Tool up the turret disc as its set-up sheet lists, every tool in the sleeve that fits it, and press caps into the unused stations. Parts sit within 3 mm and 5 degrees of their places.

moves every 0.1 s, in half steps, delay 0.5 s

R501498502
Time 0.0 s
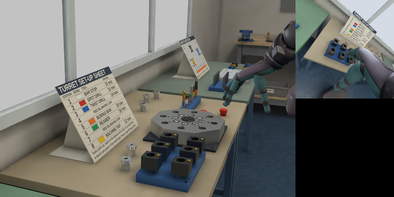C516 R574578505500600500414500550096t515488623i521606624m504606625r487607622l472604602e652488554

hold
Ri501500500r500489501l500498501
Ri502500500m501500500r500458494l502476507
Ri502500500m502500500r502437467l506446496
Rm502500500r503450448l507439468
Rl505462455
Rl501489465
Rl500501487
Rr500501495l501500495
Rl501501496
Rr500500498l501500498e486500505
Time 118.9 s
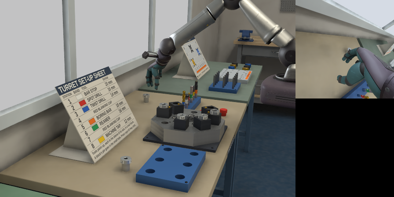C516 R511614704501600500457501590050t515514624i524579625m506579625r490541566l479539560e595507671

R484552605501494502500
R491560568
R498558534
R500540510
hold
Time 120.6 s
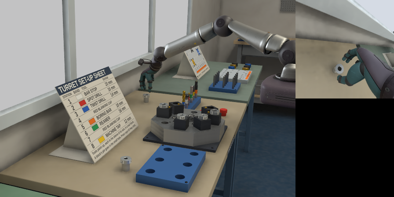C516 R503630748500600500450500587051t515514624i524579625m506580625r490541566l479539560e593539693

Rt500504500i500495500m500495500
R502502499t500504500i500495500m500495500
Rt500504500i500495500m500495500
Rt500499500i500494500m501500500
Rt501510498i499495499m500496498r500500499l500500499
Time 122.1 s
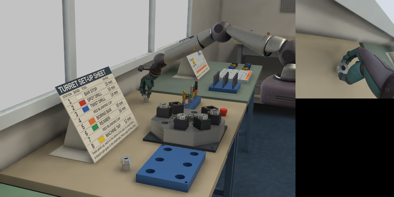C516 R503638749500600500450500587030t515523624i524568625m506569625r490540561l479540555e591545694

R548450374500474500500t503528491r500501498l500501499e534382457
R553460365498470500500l500501499e534390449
R554466361498470500500e531400442
R554466361498470500500
R554468359500470498500
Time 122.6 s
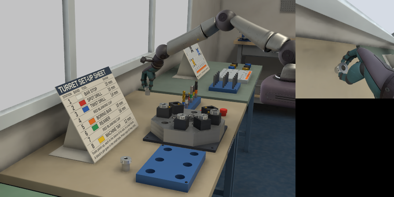C516 R506625742500600500446500584030t515524624i524568625m506569625r490541558l479540552e595532692

R554468361500470498500
R554468361499470498500
R554468361498470500500
R554468361498470500500
R554468359498470500500e535444428
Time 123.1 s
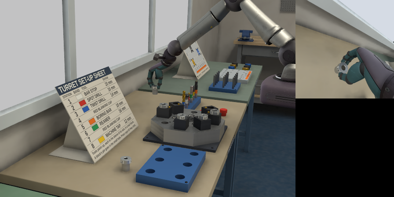C516 R515617715499600500430499572030t515524624i524568625m506569625r490542556l478541551e601509681

R554468361500470500500e538448431
R553468363500470500500e540454438
R550472368500472500500e542462449
R546478382498474500500e535470457
R536500414498480500500e515486473
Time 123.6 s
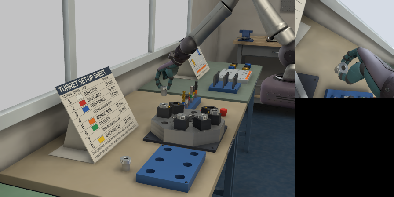C516 R526611687500600500417500556030t515524624i524568625m506569625r490542556l478541551e608494667

R524518444
R513522474
R507514489500498500500
R505504497
hold
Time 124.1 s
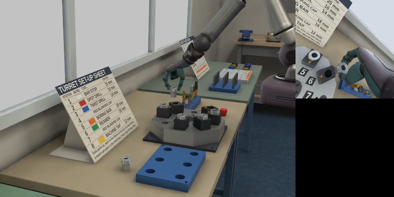C516 R535605661500600500408499538030t515524624i524568625m506569625r490542556l478541551e616485655

hold
hold
hold
hold
R503500503
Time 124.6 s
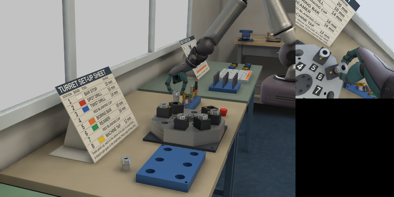C516 R537608656500600500406500535030t515524624i524568625m506569625r490542556l478541551e615485654

hold
hold
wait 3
R501502502
R501506502
R501508502
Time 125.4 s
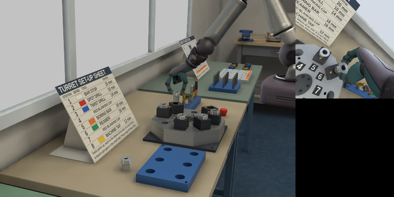C516 R537609656500600500406500535030t515524624i524568625m506569625r490542556l478541551e615485654

R504510501t504528491r499501500
R504510501
R504512501
R504512501
R502512500
R502512499
R502512499
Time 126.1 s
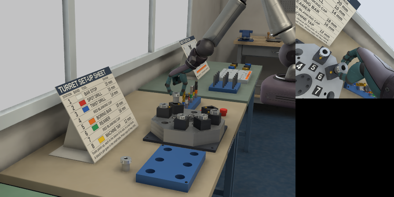C516 R537610656500600500406500535030t515524624i524568625m506569625r490542556l478541551e614486655

R502512500
R504512501
R502512500
R504512499
R502512499
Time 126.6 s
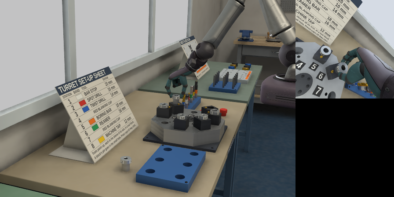C516 R537613656500600500406500535030t516524624i524568625m506569625r490543556l478541551e612487657

R502512500
R502512500
R504510501
hold
hold
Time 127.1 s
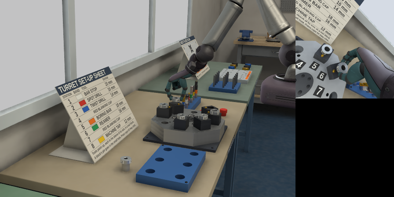C516 R537616656500600500406500535030t516524624i524568625m506569625r490543556l478541551e610489660

hold
Rt502522494i499490497m499490496
R502498500t501507499i500496499m500496499
Rt500499500i500501500m500501500
R502494500t500497500i499503500m501503500
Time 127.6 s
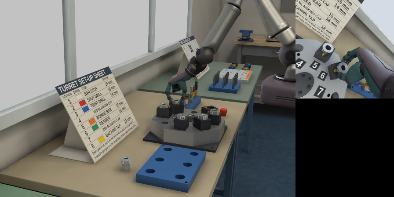C516 R537618656500600500406500535030t516524624i524568625m506568625r490543556l478541551e608491662

R502478499t500496500i499505500m500505500
R500460494t500499500i500502500m500502500r500499502l500499501
R489448468500498500500t500493500i500508500m500507500l500500503
R476448440500494500500m500506500r500498506l500499503
R462466406500490500500t499495500r500500504l501499506
R451486384500490500500r500500503
R446504371500488500500r500500502l501499504
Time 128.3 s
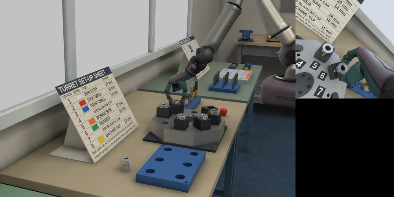C516 R537617656500600500406500535038t516520624i524572625m506573625r490543556l478541551e609491661

R443510364500488500500t500501500i500499500m500499500r500500502
R443512364500488500500t500502500r500500502
R443512364500488500500r500500502l500500501
R443512364500488500500t500501500
R443512364500488500500
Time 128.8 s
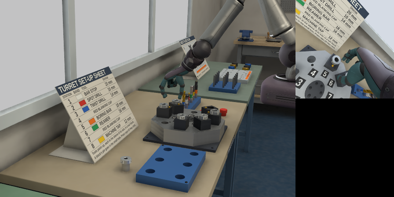C516 R530610641500600500405500530051t515514624i524579625m506579625r490541562l479540558e610487650

R444512362500488502500r500499501
R444512362500488502500t500499500i500501500m500501500
R443514364500488502500
R443512364500488502500
R443512366498488501500
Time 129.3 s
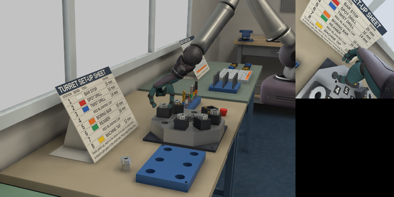C516 R518613614501600500402501522048t515515624i524578625m506578625r490541565l478539560e598494642

R443512364498488501500
R443512364500488500500
R443512364500488500500
R443512364500488502500
R444516368500488502500
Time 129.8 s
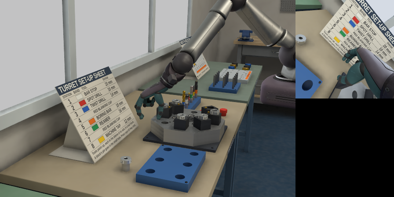C516 R506616586500600501401500514050t515515624i524579625m506579625r490540566l478539560e586507632

R451530383500490502500
R460546403500492502500
R476558438500494502500
R489556468
R497538489
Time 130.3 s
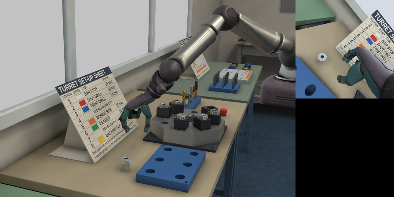C516 R494618559501600500400501505050t515514624i524579625m506579625r490540566l478539560e577524619

hold
R502504500
hold
hold
hold
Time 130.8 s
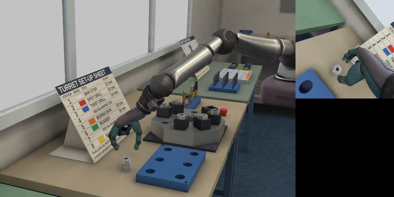C516 R487628543501600501400501500050t515514624i524579625m506579625r490540566l478539560e575545605

hold
hold
R502496500
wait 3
R504514501
R504532501
R504544501
R504544501t500505500i500495500m500495500
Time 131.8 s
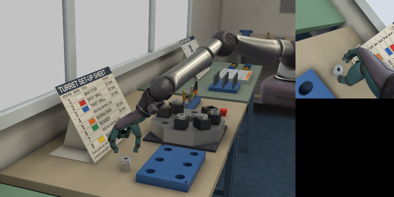C516 R487630543500600500400500500050t515514624i524579625m506579625r490540566l478539560e575547604

R504530501
Rt500505500i500495500m500495500
R504506501t500504500i500495500m500495500
R502502500t500504500i500495500m500495500
Rt500504500i500495500m500495500
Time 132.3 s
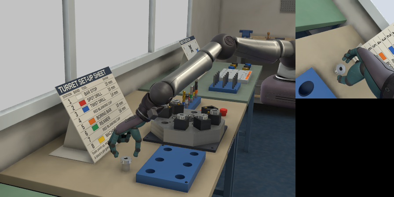C516 R487635543500600500400500500049t515515624i524579625m506579625r490540566l478539560e575550604

Rt500504500i500495500m500501500
Rt500499500i500495500m500501500
Rt501510498i499496499m500494498r500500499l500500499
Rt501519495i499492498m500490497r500500497l501500497
Rt501514497i499495498m500493498
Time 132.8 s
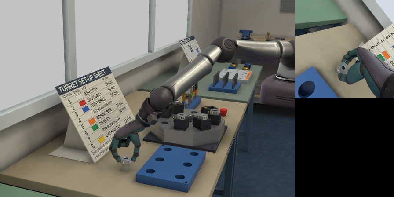C516 R487638543500600500400500500034t515521625i524570625m506571625r490540566l478539560e574553603

R503486503t502517496i499493498m500492498r500500497l501501497
R503468503t502520495i499491498m499491497r500500497l501500497
R505440505l501500498e504456507
R510410509500502500500t502522494i498490497m500489496r500500497l500500498
R523392522500506500500t502524492i498488496m500488495l500500498
R539388541500510500500t502527491i498487496m500486495r500501497l500500498
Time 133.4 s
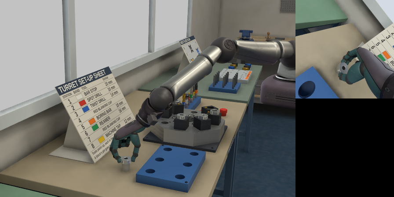C516 R487638543500600500400500500031t515523624i524568625m506570625r490540563l479539557e574553603

R558402564500516500500l500501498
R575422587500520500500r500501498
R588444601500524500500r500501499l500501499
R596458609500528500500e548384555
R600468612500528498500e556392549
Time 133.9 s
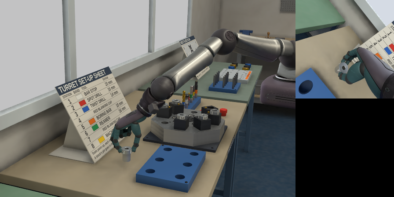C516 R488627544500600500400500501030t515524624i524568625m506569625r490540559l479540554e575543605

R601470614500528498500r499501499l500501499
R601472614500528498500
R601472614500528498500
R599472614500530498500
R599472614502530499500
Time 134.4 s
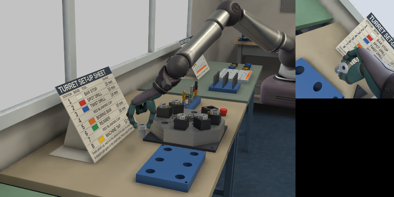C516 R502612560499600500401499515029t515525624i524568625m506570625r490541557l478541552e581517618

R600472612502528499500
R602472612500528498500
R602472612500528498500
R602472612500528498500e591442525
R600472612500528500500e596448522
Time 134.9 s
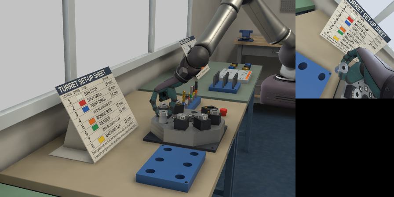C516 R521607582500600499406500534029t515525624i524568625m506570625r490542556l478542551e594498627

R600472612500528500500e600452519
R600472612500530500500
R600472612500530498500
R600476610500528498500
R598486609500528498500
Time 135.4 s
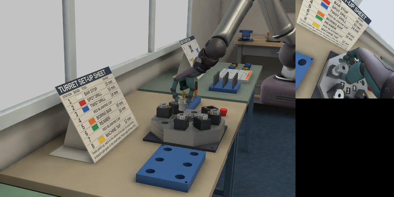C516 R541601605500600500414500551029t515525624i524568625m506570625r490542556l478542551e611485635

R589510599500524498500
R573544580500520498500
R550566556500514500500
R529572532
R513556514
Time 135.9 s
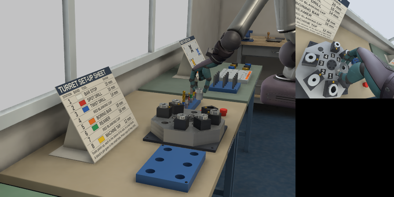C516 R560596627500600499426500567029t515525624i524568625m506570625r490542556l478542551e632476638

hold
hold
hold
hold
hold
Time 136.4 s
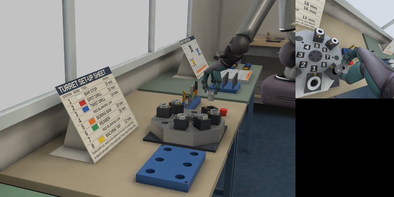C516 R574604642500600499436500576029t515525624i524568625m506570625r490542556l478542551e634476639

hold
hold
R501500502
hold
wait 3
R502500500
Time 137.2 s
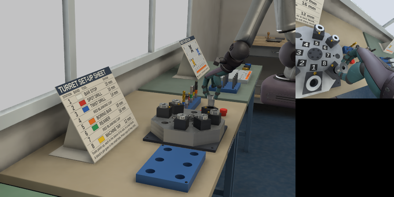C516 R574608642500600499436500577029t515525624i524568625m506570625r490542556l478542551e629477640

R502504500
R502508500
R503510503
R503510503
R503512503
R502512500
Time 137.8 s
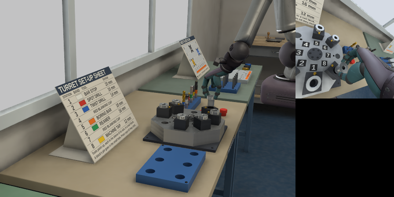C516 R574609642500600499436500577029t515525624i524568625m506570625r490542556l478542551e629477640

R502512500
R502512500
R502512500
R502512500
R502512500
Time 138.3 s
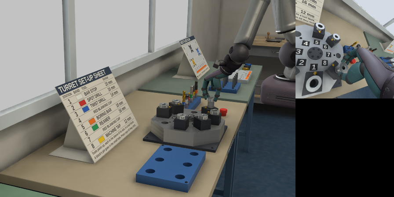C516 R574611642500600499436500577029t515525624i524568625m506570625r490542556l478542551e625478640

R502512500
R502512500
R502512500
R502512500
R502512500
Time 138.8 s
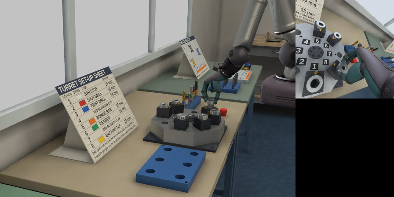C516 R574614642500600499436500577029t515525624i524568625m506570625r490542556l478542551e621480640

R504512501
R504510501
hold
hold
hold
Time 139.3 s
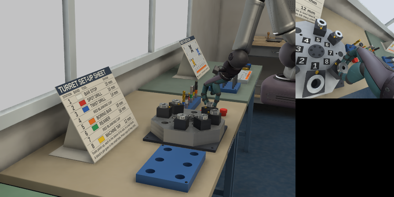C516 R574617642500600500436500577029t515525624i524568625m506570625r490542556l478542551e617482640

Rt502520494i498490497m500490496r500501500
R502498500t501507499i499496499m500496499
Rt500499500i500501500m500501500r500499500
R502494500t500497500i500503500m500503500r500499500
R504478501t500496500i500505500m500505500
R500458506t500498500i500502500m500502500r500499502l500499501
R496434524500496500500t500496500i500504500m500503500r500500503l500498504
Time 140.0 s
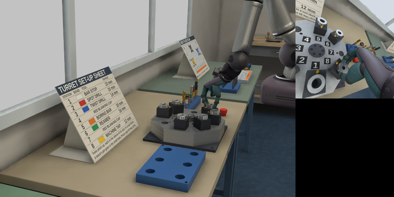C516 R574618642500600500436500577030t515524624i524568625m506570625r490542556l478542551e615483641

R486424548500492500500r500499503l500499503
R473436582500486500500i500503500r500499506l501499506
R463460612500482500500l501499504
R456484633500478500500r500500504l501499504
R454498643502476500500r500500502
